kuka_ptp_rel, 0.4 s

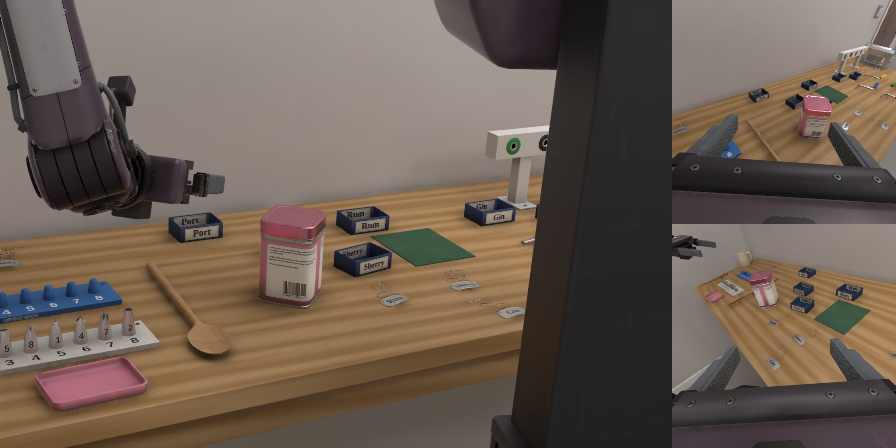R joints 46 72 -99 92 -1 44 -131, 403 -216 164, 23 89 -39, 94 -31 -14, 110. L joints -27 91 -68 108 70 17 -115, 297 370 218, 87 -39 -30, -41 -91 0, 110. Torso joints 925. Camera -937 428 622, 92 -19 -34, -18 -98 6

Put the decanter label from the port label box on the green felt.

R: PTP_REL {A1 -0.79, A2 -0.88, A3 0.17, A4 -1.27, A5 0.47, A6 0.36, A7 -0.20}
L: PTP_REL {A1 -0.67, A2 -1.35, A3 1.15, A4 -1.25, A5 -0.63, A6 0.30, A7 -0.11}
SET_torso({t1 -34.8})
